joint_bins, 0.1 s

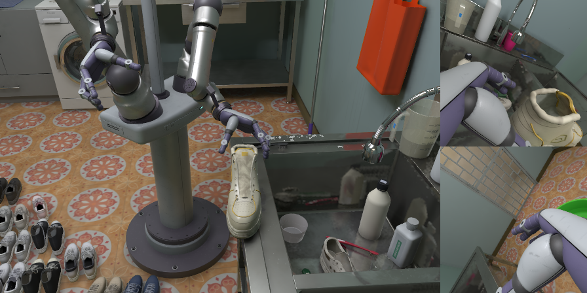R joints 17 -31 133 85 -32 4, 311 -474 614, 97 -12 -22, -19 -92 -33, 106, tips 16 -12 136, 28 115 137, 5 116 138, -18 116 134. L joints -52 63 94 53 -51 34, 537 -245 375, 50 -76 -41, -83 -55 0, 106, tips 17 12 136, 28 -115 137, 5 -116 138, -18 -116 134. Camera 1003 -1015 985, -48 68 -55, 82 57 -1

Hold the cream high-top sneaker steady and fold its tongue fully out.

126 128 128 128 126 129 255 128 128 128 128 128 128 128 128 128 128 128 128 128 129 127 128 128 127 255 128 128 128 128 129 128 128 128 128 128 129 128
